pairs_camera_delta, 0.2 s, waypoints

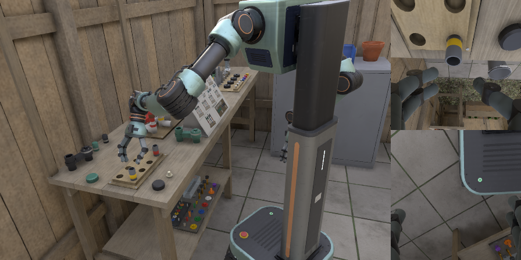R 527 133 1539, 8 90 44, -77 33 -54, 126, tips 0 -75 146, 12 74 147, -12 74 147. L -250 114 1097, -14 99 -8, 92 10 -38, 44, tips 0 31 145, 12 -30 146, -12 -30 146. Base. Camera 1451, -8 -90 -43

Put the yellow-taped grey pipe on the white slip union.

R: position x=+0 y=+0 z=+1 rotation rx=-0.1 ry=+0.1 rz=-0.1 | L: position x=+0 y=+7 z=+1 rotation rx=+0.1 ry=-0.3 rz=-0.1 grip=+1 thumb thumb_x=+0 thumb_y=+1 thumb_z=+0 index index_x=+0 index_y=-1 index_z=+0 middle middle_x=+0 middle_y=+0 middle_z=+0 | base forward=+0 left=+0 turn_left=+0.0
